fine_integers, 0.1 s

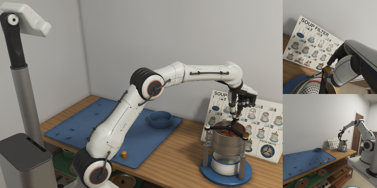R 825 -142 276, 0 0 -100, 100 1 0, 16, tips 20 40 176, 24 91 178, 10 64 99, -14 59 88, -31 58 79. Base. Camera -442 -795 1036, 63 65 -42, 71 -71 -4
82503,-14154,27630,22091,22267,-5,1641,1955,3976,17645,2356,9105,17799,966,6389,9873,-1390,5878,8761,-3064,5824,7911,0,0,0

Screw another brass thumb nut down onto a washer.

82520,-14124,27623,22103,22258,-12,906,402,4586,17644,3897,8480,17797,963,6380,9830,-1398,5879,8702,-3057,5831,7869,1,-12,1
